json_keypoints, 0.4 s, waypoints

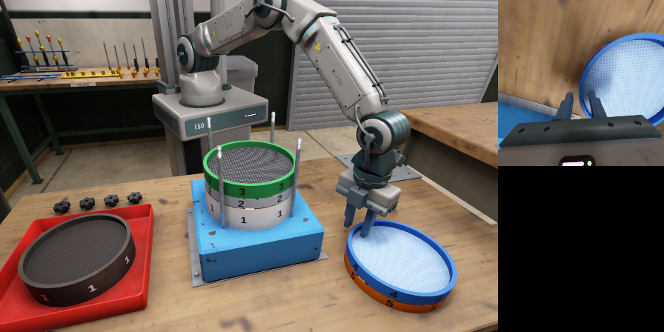R 703 63 51, 0 0 -100, 100 10 0, 30. Base. Camera 943 -386 461, -72 48 -50, 55 83 1
{"arm": {"points": [703.1, 63.2, 171.4, 678.2, 60.2, 51.4, 727.9, 65.0, 51.4]}, "base": [0.0, 0.0, 0.000]}

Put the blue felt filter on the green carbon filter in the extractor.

{"arm": {"points": [701.7, 63.8, 171.2, 692.4, 61.6, 51.1, 712.3, 63.5, 51.2]}, "base": [-0.1, 0.0, 0.000]}
